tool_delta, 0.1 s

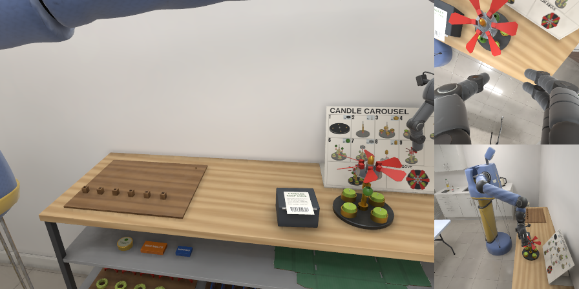R 537 345 728, 0 100 0, 97 -1 23, 70, tips 0 -47 176, 15 45 178, -15 45 178. Base. Camera 638, -2 41 91, 100 5 0

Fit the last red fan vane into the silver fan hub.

done
